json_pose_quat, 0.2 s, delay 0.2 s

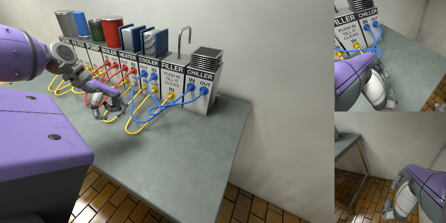R 425 -403 191, -26 42 -87, 96 17 -20, 16, tips 17 25 107, 17 68 108, 6 43 74, -10 40 66. L 271 455 163, -26 -42 -87, -96 17 20, 16, tips 17 -25 107, 17 -69 108, 6 -44 74, -10 -40 66. Base. Head 45 40. Camera 129 60 516, 54 54 -64, 71 -71 0
{"right": {"position": [0.425, -0.403, 0.191], "rotation": [0.242, -0.639, -0.727, -0.073], "gripper": 0.016, "thumb": [0.017, 0.025, 0.107], "index": [0.017, 0.068, 0.108], "middle": [0.006, 0.043, 0.074], "ring": [-0.010, 0.040, 0.066]}, "left": {"position": [0.271, 0.455, 0.163], "rotation": [0.244, 0.640, -0.725, 0.075], "gripper": 0.016, "thumb": [0.017, -0.025, 0.107], "index": [0.017, -0.069, 0.108], "middle": [0.006, -0.044, 0.074], "ring": [-0.010, -0.040, 0.066]}, "base": [0.000, 0.000, 0.000], "head": [0.785, 0.700]}

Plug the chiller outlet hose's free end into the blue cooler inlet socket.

{"done": true}
